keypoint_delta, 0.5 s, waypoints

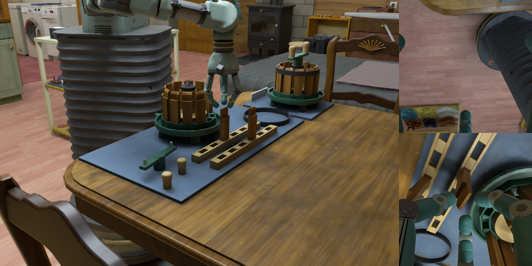R 68 333 1076, 1 100 -1, -78 2 62, 28, tips 0 -22 147, 19 11 147, -19 11 147. L 97 142 1691, 0 100 0, -20 0 -98, 142, tips 0 82 147, 71 -41 147, -71 -41 147. Base. Camera 1186, 0 37 93, 100 1 0

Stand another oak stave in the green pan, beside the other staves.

R500523500497500503504500497t500501500i500500500m501500500 L500500500500499500500501500 B500500500
